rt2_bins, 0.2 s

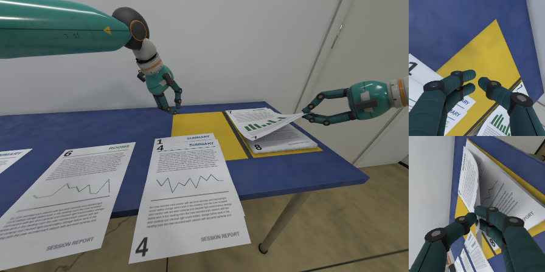R 578 -321 856, 63 53 -57, -42 -38 -82, 0, tips 0 -9 147, 12 5 148, -12 5 148. L 647 101 843, 36 -24 -90, 77 -48 43, 3, tips 0 11 145, 12 -10 147, -12 -10 147. Base. Head 0 35. Camera 196 0 1036, 82 0 -57, 0 -100 0

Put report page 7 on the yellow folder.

0 119 118 101 120 139 128 254 128 128 128 128 128 128 128 128 128 128 128 128 128 128 128 248 128 128 128 128 128 128 128 128 128 128 128 128 128 128
